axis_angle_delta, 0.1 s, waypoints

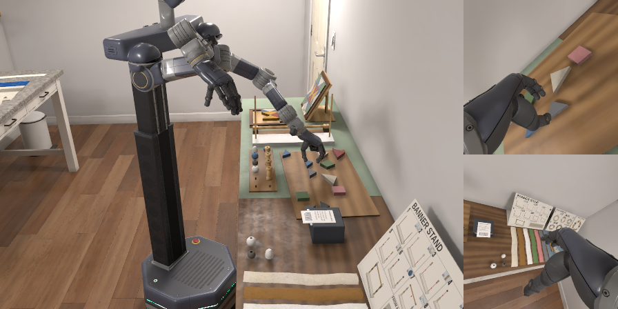R 545 -404 537, 3 0 -100, 100 -9 3, 96, tips 15 -12 123, 21 106 124, 4 106 125, -13 107 122, -28 104 102. L 602 201 85, -1 0 -100, -91 -41 1, 37, tips 15 -21 124, 24 -73 125, 6 -73 125, -10 -40 66, -22 -39 60. Base. Camera 1225 -1439 1009, -48 75 -46, 85 52 -4

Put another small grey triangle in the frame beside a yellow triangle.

right position: 0.0 0.0 0.0; rotation: -0.46 0.33 0.83 0.7; thumb: 0.0 0.0 0.0
left position: 0.5 -0.1 -2.9; rotation: 0.03 -0.13 0.99 5.0; gripper: 3.6; thumb: 0.0 0.0 0.0; index: 0.0 0.0 0.0; ring: 0.0 0.0 0.0; little: 0.0 0.0 0.0
base: 0.0 0.0 0.0
